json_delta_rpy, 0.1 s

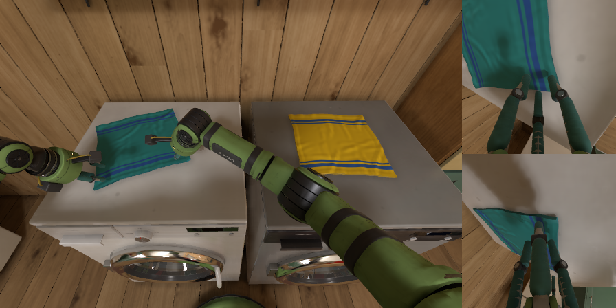R 590 161 41, 41 37 -83, -61 -56 -56, 37. L 501 393 42, 44 -18 -88, -74 -63 -24, 35. Camera 128 -1 557, 65 -1 -76, -1 -100 0

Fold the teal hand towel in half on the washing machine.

{"right": {"position": {"x": 0.0, "y": 0.6, "z": -2.0}}, "left": {"position": {"x": -0.5, "y": 1.1, "z": -2.0}}}
